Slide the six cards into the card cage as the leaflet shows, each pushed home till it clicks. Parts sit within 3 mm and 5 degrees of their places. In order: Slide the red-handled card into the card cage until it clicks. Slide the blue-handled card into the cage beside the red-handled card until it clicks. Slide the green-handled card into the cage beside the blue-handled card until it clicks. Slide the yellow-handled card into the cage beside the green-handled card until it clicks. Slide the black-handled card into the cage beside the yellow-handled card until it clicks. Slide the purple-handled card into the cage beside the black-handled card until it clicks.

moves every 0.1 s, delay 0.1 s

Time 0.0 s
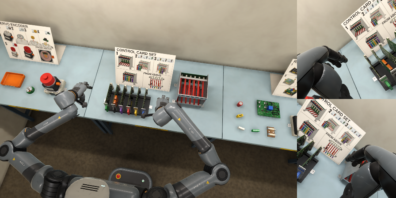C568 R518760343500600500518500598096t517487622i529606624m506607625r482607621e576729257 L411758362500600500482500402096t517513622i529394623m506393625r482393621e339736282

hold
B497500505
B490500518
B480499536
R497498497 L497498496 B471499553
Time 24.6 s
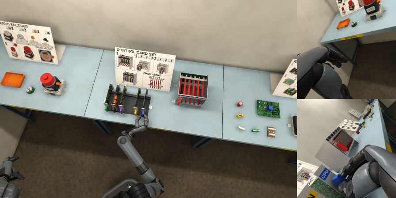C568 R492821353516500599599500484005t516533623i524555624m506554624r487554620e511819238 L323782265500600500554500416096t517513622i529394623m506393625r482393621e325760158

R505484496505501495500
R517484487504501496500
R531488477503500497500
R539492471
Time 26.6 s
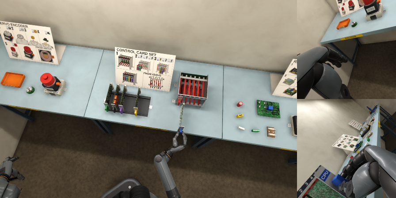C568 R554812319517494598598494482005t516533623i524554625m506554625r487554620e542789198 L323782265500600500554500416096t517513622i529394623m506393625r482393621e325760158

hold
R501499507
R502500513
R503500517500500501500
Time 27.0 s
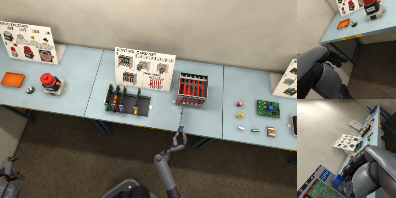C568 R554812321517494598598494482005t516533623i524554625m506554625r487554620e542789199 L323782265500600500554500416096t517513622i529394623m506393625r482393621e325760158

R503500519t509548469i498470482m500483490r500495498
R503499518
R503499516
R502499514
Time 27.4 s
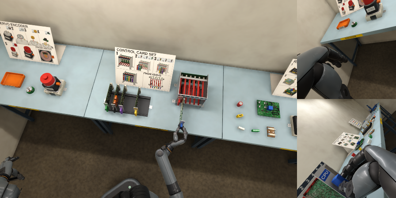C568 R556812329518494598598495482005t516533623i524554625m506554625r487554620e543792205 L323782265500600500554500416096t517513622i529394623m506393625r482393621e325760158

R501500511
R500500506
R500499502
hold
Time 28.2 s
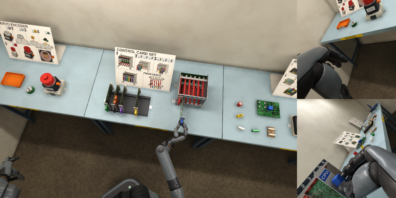C568 R557812336518494598598495482005t516533623i524554625m506554625r487554620e544795210 L323782265500600500554500416096t517513622i529394623m506393625r482393621e325760158

R506500539
R507500543
R506499544500500500500
R506499541
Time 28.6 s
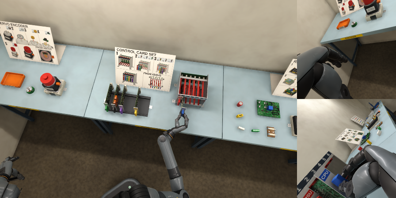C568 R560812353518494598598495482005t516533623i524554625m506554625r487554620e543799225 L323782265500600500554500416096t517513622i529394623m506393625r482393621e325760158

R506499536e497501534
R504499527
R502500519
R502500514
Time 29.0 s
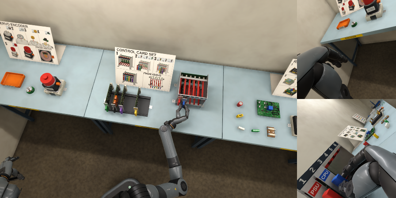C568 R562812367518494598598495482005t516533623i524554625m506554625r487554620e541800239 L323782265500600500554500416096t517513622i529394623m506393625r482393621e325760158

R502499512
R502499513
R503499517
R503499517
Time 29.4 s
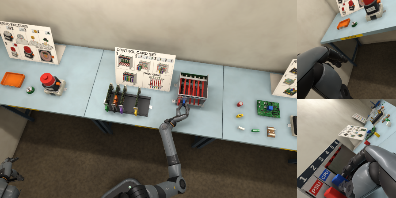C568 R563812370518494598598495481004t516533623i524554624m506553624r487553620e540801243 L323782264500600500554500416096t517513622i529394623m506393625r482393621e325760158

hold
hold
R502500507500500500500t504528489i499485493m500492496r500498499 L501501504
R501500500t500500501i500499500m500499500r500499500
R502500498t500499500i500501500m500501500r500501500 L501501504
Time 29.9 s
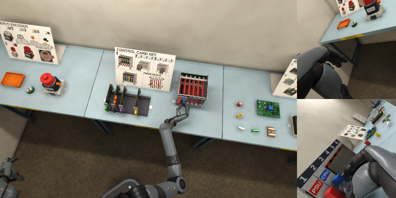C568 R563812370518495598598495482005t516532623i524554624m506554624r487553620e540800243 L323782264500600500554500416096t517513622i529394623m506393625r482393621e325760158

R501500495t500499500i500501500m500501500r500502500
R498500487t500499499i500502500m500502500r500503500 L500500500
R496500477t500498499i500502499m500502499r500503500
R490500466t500494500i501510499m500511499r499509500e506497471 L501499500
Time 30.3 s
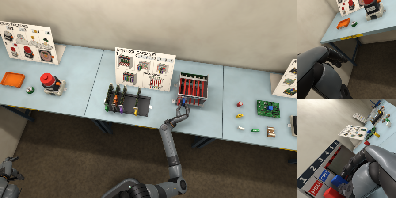C568 R562812368518495598598495482010t516530623i524557625m506556625r487555620e541800240 L323782265500600500555500416096t517513622i529394623m506393625r482393621e325760158

R481501461t500492501i501513500m500513500r499512501e504498468
R466503469500500501500t500496501r499511501e496504476
R454504480e490509488
R447505488499500502500i500501500e486512497
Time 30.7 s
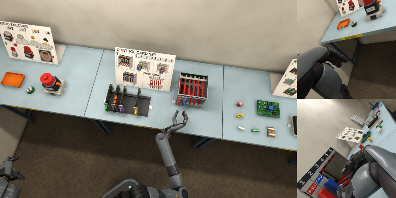C568 R554813353518495598598495482028t516523623i525568625m506568624r486567621e542800228 L323782265500600500554500416096t517513622i529394623m506393625r482393621e324760158

R446505491499499502500r500501500e484514501
R446505491499499501500r500501500e483515503
R447505490499499501500e482515504 L500500499
R447505491499499502500e480515506
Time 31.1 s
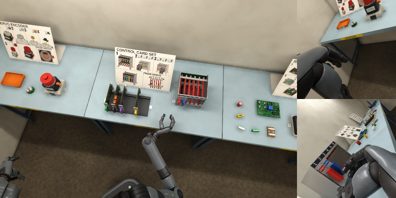C568 R531815348517497598598497482029t516523624i526569625m506569624r485569621e535806227 L323782265500600500554500416096t517513622i529394623m506393625r482393621e325760158

R446504493e479515509 L499500499
R446504494500499501500e477515511
R447504496499499502500e474514513 L500500500
R448504499e471514516
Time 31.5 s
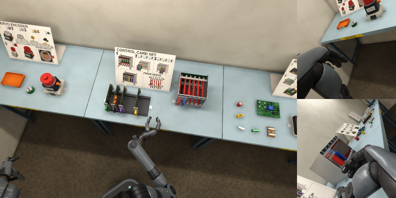C568 R507817345517499599599499483029t516524624i526569625m506569624r485570621e526813231 L323782265500600500554500416096t517513622i529394623m506393625r482393621e325760158

R447503501e469513519
R447503503e467511520
R446503506e464509521
R447503508e462507522
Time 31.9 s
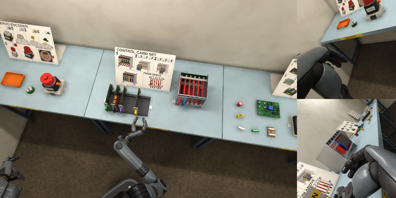C568 R484819345516500599599500484029t516524624i526569625m506569624r485570621e512818239 L323782265500600500554500416096t517513622i529394623m506393625r482393621e325760158

R447502508e461505522
R447502508e460502522
R448502509e459498521
R448502509e458495520
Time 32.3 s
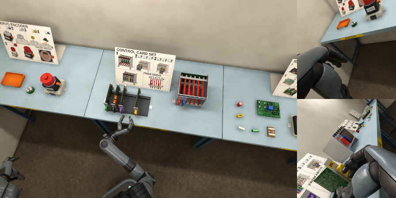C568 R461820348517500599599500483029t516524624i526569625m506569624r485570621e495820249 L323782265500600500554500416096t517513622i529394623m506393625r482393621e325760158

R448502508e457492520
R449502508e457489519
R452502508e459487517
R463501506e468488513
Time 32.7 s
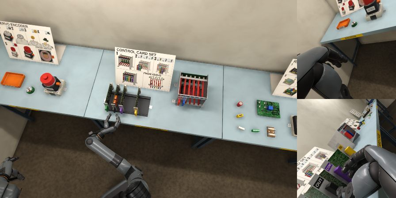C568 R439821352517499599599500483029t516524624i526569625m506569624r485570621e476817258 L323782265500600500554500416096t517513622i529394623m506393625r482393621e325760158

R475500503e478490508
R488500502
hold
hold
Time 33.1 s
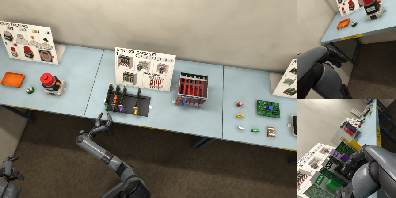C568 R426821354517500599599500483029t516524624i526569625m506569624r485570621e465812262 L323782265500600500554500416096t517513622i529394623m506393625r482393621e325760158

hold
hold
hold
hold
R501501501
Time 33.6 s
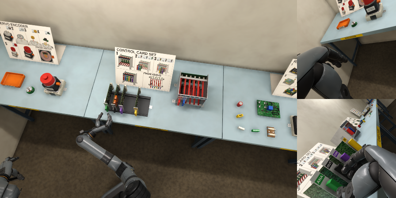C568 R427821354516500599599500484029t516524624i526569625m506569624r485570621e465813262 L323782265500600500554500416096t517513622i529394623m506393625r482393621e325760158

hold
hold
hold
R501499506t500505500i500495500m500495500r500495500
R502499512
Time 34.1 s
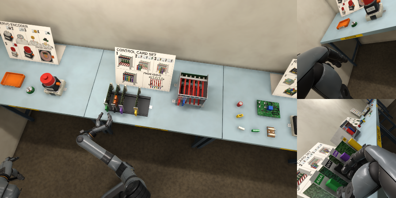C568 R427822354516500599599500484029t516524624i526569625m506569624r485570621e465812262 L323782265500600500554500416096t517513622i529394623m506393625r482393621e325760158

R503500516t500505500i500495500m500495500r500495500
R503500516t500504500i500495500m500495500r500495500
R502500513t500504500i500495500m500495500r500495500
R501500509t500504500i500495500m500495500r500495500
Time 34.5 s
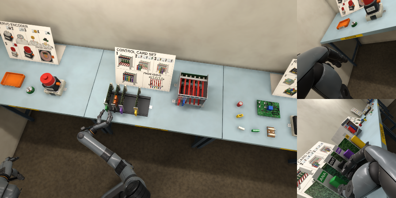C568 R428821361517500599599500483018t517529624i525564625m506563625r486564621e464810265 L323782265500600500554500416096t517513622i529394623m506393625r482393621e325760158

R501500505t500504500i500495500m500495500r500495500
R501500503t500504500i500495500m500495500r500495500
Rt500499500i499495500m500499500r500495500
Rt501510497i500495498m500497499r500495499
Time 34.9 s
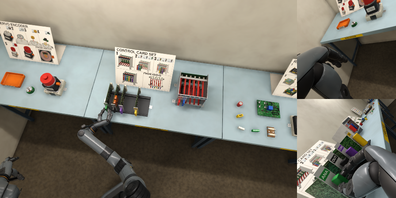C568 R428821363516500599599500484009t516532624i524558625m506558625r486558621e463809267 L323782265500600500554500416096t517513622i529394623m506393625r482393621e325760158

Rt504531487i499485493m500492496r500495498
Rt507547473i498476487m500487493r501493497
Rt509550468i498472484m500485492r501492497
Ri498471484m500484492
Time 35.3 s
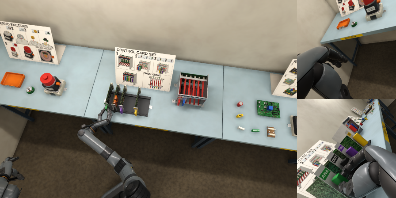C568 R428821363516500599599500484006t517534623i524556624m506557624r487556621e463809267 L323782265500600500554500416096t517513622i529394623m506393625r482393621e325760158

hold
hold
R500491499502500497500
R500480497504501495500
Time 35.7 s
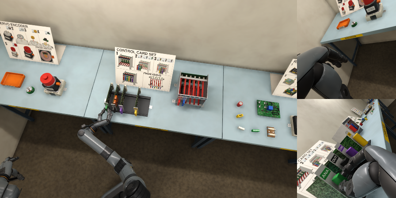C568 R428821363517500599599500483005t517535623i524557624m506556624r487556621e463809267 L323782265500600500554500416096t517513622i529394623m506393625r482393621e325760158

R499467493504501496500
R498457487503500498500e510504499
R498452483502500499500e510504498
R498451481e507504498
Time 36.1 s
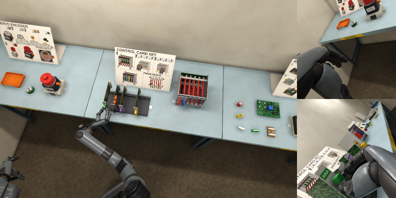C568 R428808360517495598598496483005t517535623i524557625m506556624r487555621e466810266 L323782265500600500554500416096t517513622i529394623m506393625r482393621e325760158

R503452480e508504497
R510456480e512505496
R525469480e523510491
R540484480e534514485
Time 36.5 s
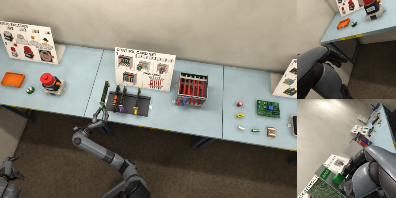C568 R429788352517495598598495483005t517535623i524557625m506556624r487555621e470812265 L323782265500600500554500416096t517513622i529394623m506393625r482393621e325760158

R549494481e541514481
R551498482e543511479
R550499483e539510473
R549499483i497470483e533509464
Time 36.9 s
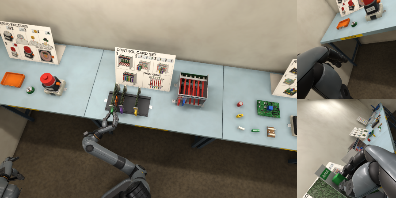C568 R448784343517495598598495483005t517535623i524557625m506556624r487555621e487818257 L323782265500600500554500416096t517513622i529394623m506393625r482393621e325760158

R549500483e533506463
R550500483e537501467
R550502484e540496469
R550504485e540492468
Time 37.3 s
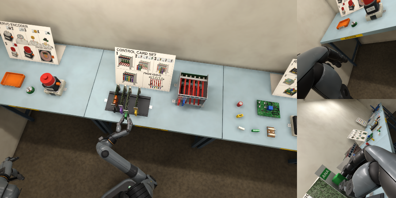C568 R470784336517495598598495483005t517535623i524557625m506556624r487555621e502821242 L323782265500600500554500416096t517513622i529394623m506393625r482393621e325760158

R550508487500501499500
R550511488
R550513489
R549516491e547473480
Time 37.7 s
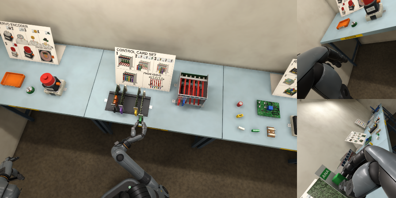C568 R492787330517495598598494483005t517535623i524557625m506556624r487555621e519816227 L323782265500600500554500416096t517513622i529394623m506393625r482393621e325760158

R549517492e555464491
R549517492e541465483
R549517492e524472473
R548516491e516475471
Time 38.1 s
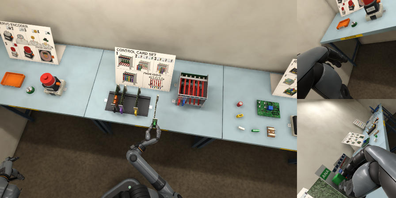C568 R513795326516495598598494483005t517535623i524557625m506556624r487555621e538802218 L323782265500600500554500416096t517513622i529394623m506393625r482393621e325760158

R548516491e513476473
R548517491e510477476
R548518492e508479480
R546517492e506481484
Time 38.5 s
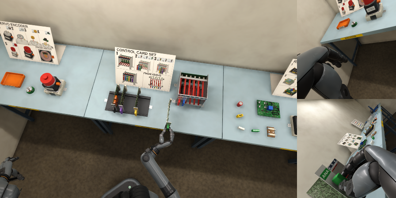C568 R534802323517495598598494483005t517535623i524557625m506556624r487555621e545791206 L323782265500600500554500416096t517513622i529394623m506393625r482393621e325760158

R542514492e504485488
R537512493e504488491
R530510494e502492495
R523508496e501494496
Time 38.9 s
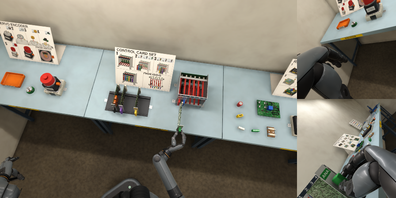C568 R553809320517495598598494483005t517535623i524557625m506556624r487555621e547784200 L323782265500600500554500416096t517513622i529394623m506393625r482393621e325760158

R516506497e501496498
R510503498
R505501499
hold
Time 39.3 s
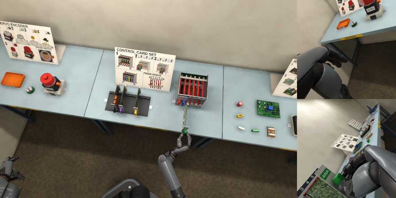C568 R561812318517495598598494483005t517535623i524557625m506556624r487555621e548782199 L323782265500600500554500416096t517513622i529394623m506393625r482393621e325760158

R500499500501500500500
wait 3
Rt508547469m500484491r501492497
hold
R499499499
hold
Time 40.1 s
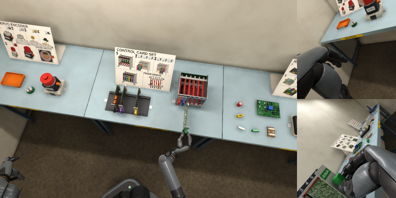C568 R561812318517495598598494483005t517535623i524557625m506556624r487555621e548782199 L323782265500600500554500416096t517513622i529394623m506393625r482393621e325760158

hold
hold
R501500506501501499500
R502501513
R503501518500501499500
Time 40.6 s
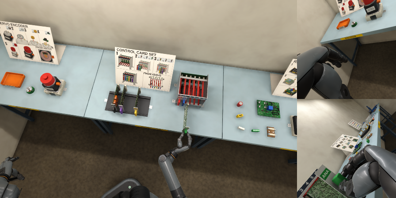C568 R561812319517494598598494482005t517535623i524557625m506556624r487555621e548783199 L323782265500600500554500416096t517513622i529394623m506393625r482393621e325760158

R503501519
R503501518500501499500
R503501515
R502500513
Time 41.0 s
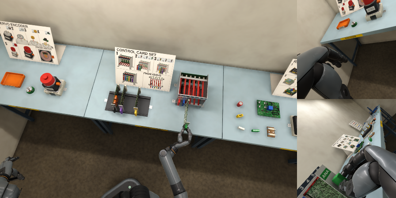C568 R563812327519494598598493481005t517535623i524557625m506556624r487555621e548787206 L323782265500600500554500416096t517513622i529394623m506393625r482393621e325760158

R501499511
R501499507
hold
hold
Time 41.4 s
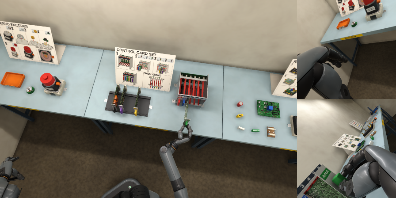C568 R563812332519494598598492481005t517535623i524557625m506556624r487555621e548789210 L323782265500600500554500416096t517513622i529394623m506393625r482393621e325760158

hold
R500499499
R500499501
R501499509500500500500e503499509
R502498519
R505499531500499500500
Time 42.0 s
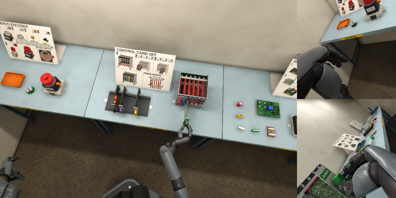C568 R563812333519495598598492481005t517535623i524557625m506556624r487555621e548789212 L323782265500600500554500416096t517513622i529394623m506393625r482393621e325760158

R506500540
R507500544500500500500
R507499543
R506499541e497505537
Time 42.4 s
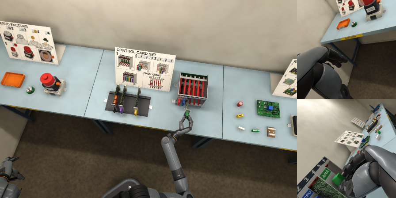C568 R566812349519495598598492481005t517535623i524557625m506556624r487555621e548793225 L323782265500600500554500416096t517513622i529394623m506393625r482393621e325760158

R505499537
R504500529
R503500519
R502499514
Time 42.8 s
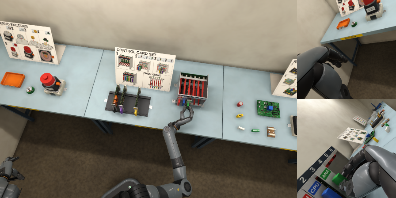C568 R569812365519495598598492481005t517535623i524557625m506556624r487555621e546795239 L323782265500600500554500416096t517513622i529394623m506393625r482393621e325760158

R501499512
R501499512t509548468m500485492
R503500516
R503500516
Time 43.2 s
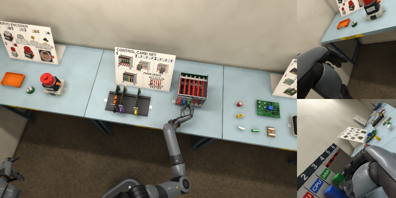C568 R569812368519495598598492481005t517535623i524557625m506556624r487555621e545796243 L323782264500600500554500416096t517513622i529394623m506393625r482393621e325760158

R503500515
hold
R503500515
R502500514500499500500t506539479i498477488m500489494r500494498
R502500507t502514495i499492497m500496498r500498499
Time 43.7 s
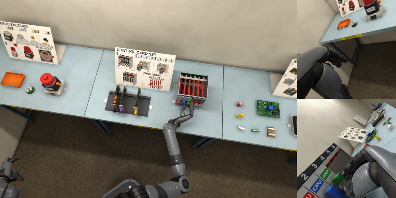C568 R569812369519495598598492481004t517535623i524557624m506556624r487555621e544796244 L323782264500600500554500416096t517513622i529394623m506393625r482393621e325760158

R502500500t500499500i500501500m500501500r500501500
R502500497t500499500i500501500m500501500r500501500
R500500495t500499500i500502500m500502500r500502500
R498500487t500499500i500502500m500502500r500503500e504497490
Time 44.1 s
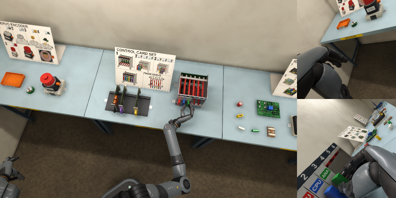C568 R569812368518496598598492482009t517532623i525559625m506558624r487556621e545795242 L323782265500600500554500416096t517513622i529394623m506393625r482393621e325760158

R496500476t500495500i500505500m500505500r499507500e506496481 L500500500
R489501465500501500500t500491500i501511499m500512500r499512500e505497471
R480502461i501509500m500510500r499511500e502500468 L501499500
R465503471500500501500t500495500e497505477
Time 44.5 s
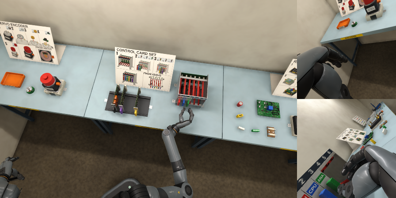C568 R566812357519496598598492481023t517527623i525566624m506566624r486565621e547794234 L323782265500600500554500416096t517513622i529394623m506393625r482393621e325760158

R452505483e492511490
R446506491500499502500e488514499
R445507494499499502500e485516503
R445507494499499502500e484516506 L499500500
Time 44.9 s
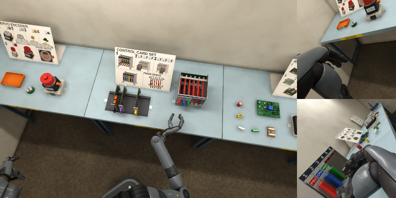C568 R546815349518497598598495482030t517523623i526570625m506570624r485570621e544798228 L323782265500600500554500416096t517513622i529394623m506393625r482393621e324761158

R446506493t500501501e483517507
R446506493500499502500e481517508 L499500498
R446507493500499502500t500501500e479517509 L500500499
R446507493499499502500e478517510
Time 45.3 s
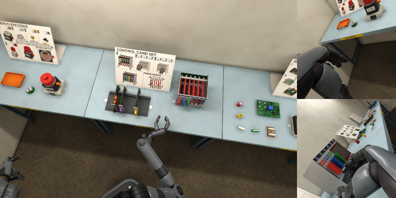C568 R522818346517499598598497483029t517524624i526570625m506570624r485570621e537805231 L323782265500600500554500416096t517513622i529394623m506393625r482393621e325760158

R447506494499499502500e476517511
R447505496e473516514
R447505498500499501500e470515516
R448503501e469514518
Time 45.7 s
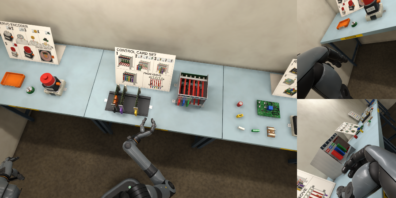C568 R499821344517500599599499483029t517524623i526570625m506570624r485570621e526812236 L323782265500600500554500416096t517513622i529394623m506393625r482393621e325760158

R451502503e469512518
R462501504e474508515
R474500504e482505511
R488500502
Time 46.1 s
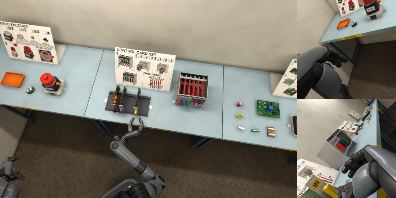C568 R480821345516500599599499484029t517524623i526570625m506570624r485570621e513817243 L323782265500600500554500416096t517513622i529394623m506393625r482393621e325760158

R497500500
hold
hold
hold
hold
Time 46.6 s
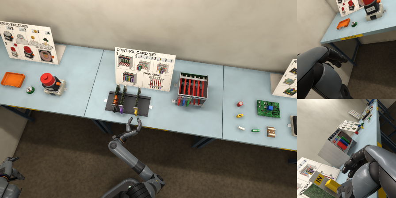C568 R478821345516500599599500484029t517524623i526570625m506570624r485570621e511818244 L323782265500600500554500416096t517513622i529394623m506393625r482393621e325760158

hold
R501501501
hold
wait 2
R501499506t500504500i500495500m500496500r500495500
